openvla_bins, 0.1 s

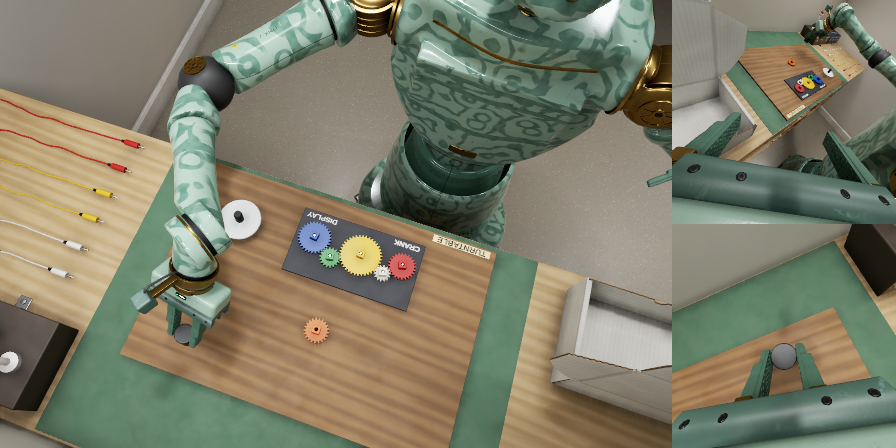R -241 173 829, -27 76 60, -87 -45 18, 31. L 497 -7 766, -83 36 42, -34 -93 14, 110. Base. Camera 1739, 1 -36 -93

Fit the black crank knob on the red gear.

147 122 126 128 127 117 0 138 125 138 135 117 124 255 128 128 128
